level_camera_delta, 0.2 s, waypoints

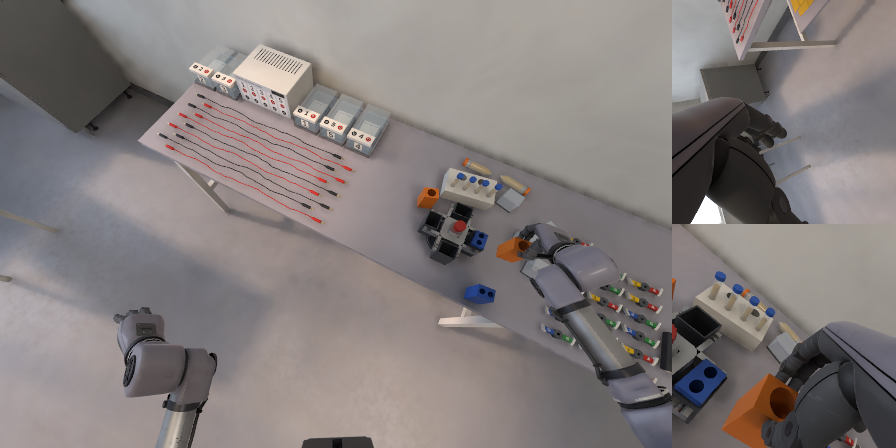R 527 708 210, 1 100 1, 39 -1 92, 34, tips 15 22 124, 23 71 125, 5 71 125, -12 41 57, -27 38 53. L -449 655 -41, -68 64 -36, 24 -27 -93, 96, tips 15 12 123, 26 -105 124, 5 -106 125, -16 -106 122, -40 -102 103. Base. Camera 917, 0 93 36, 100 0 0

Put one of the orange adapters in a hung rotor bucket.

R439473507500504501486t501518496i499491498m500492497r500500500l500501498 L499499500500500500500 B500500500
